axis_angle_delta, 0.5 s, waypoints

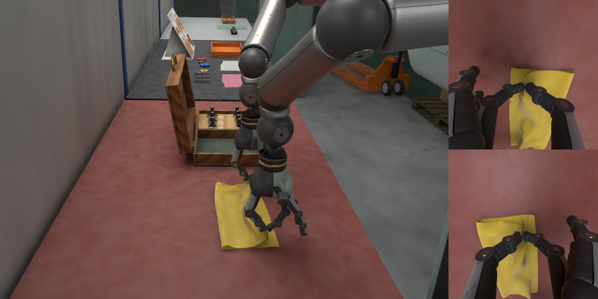R 494 -136 49, 0 0 -100, -100 -7 0, 0, tips 0 -9 144, 23 77 145, 0 6 145, -23 89 140. L 473 115 48, 1 1 -100, 100 7 1, 0, tips 0 12 143, 23 -77 145, 0 -5 144, -23 -77 145. Base. Camera 609 989 611, -4 -92 -40, -100 3 2

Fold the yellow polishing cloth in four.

right position: 0.2 0.0 -1.5; rotation: 0.62 0.04 0.79 0.1; thumb: 0.0 2.1 -1.1; index: 0.0 0.0 0.0; middle: 0.0 -3.2 -2.1; ring: 0.0 0.1 -0.1
left position: 0.2 0.0 -1.5; rotation: -0.95 0.28 -0.12 0.1; thumb: 0.0 -1.9 -1.0; index: 0.0 -0.1 0.0; middle: 0.0 2.8 -1.7; ring: 0.0 -0.1 0.0
base: 0.0 0.0 0.0
